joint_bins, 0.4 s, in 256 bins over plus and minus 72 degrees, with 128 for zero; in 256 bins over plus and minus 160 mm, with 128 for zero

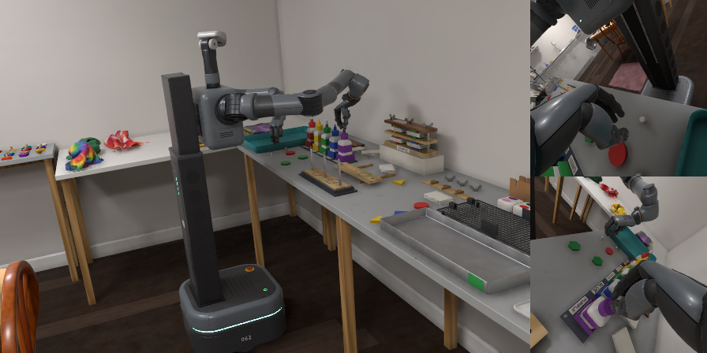R joints 75 53 -58 80 120 -81 -64, 605 -117 170, 1 0 -100, -25 97 0, 2, tips 17 37 123, 24 53 124, 6 59 124, -14 43 56. L joints 32 79 -33 125 118 -82 -77, 392 206 78, 1 0 -100, 56 83 0, 20, tips 17 -29 123, 25 -66 124, 6 -66 124, -13 -40 66. Torso joints 591. Base. Camera -482 -2172 669, 30 91 -29, 93 -34 -10

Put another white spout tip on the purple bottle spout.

128 128 128 128 128 128 128 0 128 128 128 128 128 128 128 128 128 128 128 128 125 127 125 132 125 122 115 52 128 129 128 128 129 128 128 129 129 128 128 129 128 128 128 128
